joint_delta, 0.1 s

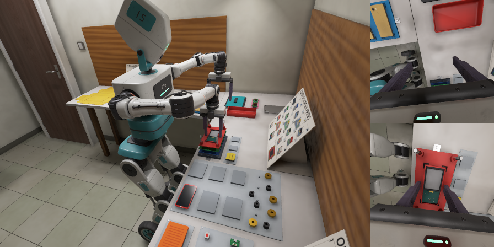R joints 99 8 -101 96 -82 80 -4, 397 27 887, 0 0 -100, 100 0 0, 71. L joints 96 70 -80 119 100 -103 -39, 374 310 979, 0 0 -100, 100 0 0, 122. Torso joints 327. Base. Camera 632 -896 1516, -34 80 -50, 93 35 -9

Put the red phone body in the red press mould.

R501502501502500500500500 L500498500499500500501500 B500500500
